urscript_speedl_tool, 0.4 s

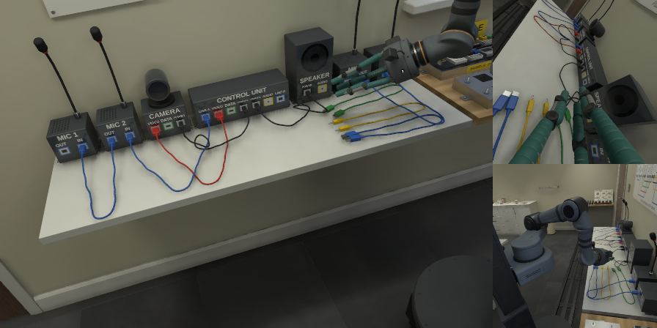R 205 515 945, -86 45 23, -44 -89 10, 27. Base. Camera 1389, -7 63 78, 99 11 0

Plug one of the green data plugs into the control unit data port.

speedl(in_tool([-0.112, -0.138, -0.076, 0.01, 0.52, -0.27]), a=5)
rq_move(202)
set_base([0.000, 0.000, 0.000])
